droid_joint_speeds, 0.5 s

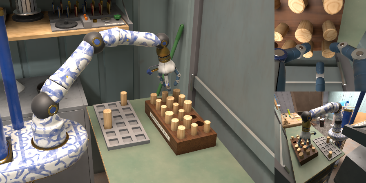R joints -28 48 -33 61 25 65 -59, 688 115 170, 22 1 -98, 52 84 12, 42, tips 0 -29 147, 25 14 147, -25 14 146. Torso joints 591. Base. Camera -35 -1300 989, 32 82 -48, 93 -36 0

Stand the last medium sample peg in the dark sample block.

[-0.63, -0.38, -0.16, 0.79, -0.13, -0.37, 0.30, 0.70, 0.000, 0.000, 0.000, 0.000, 0.000, 0.000, 0.000, 0.000, 0.000, 0.001, 0.000, 0.000, 0.000]
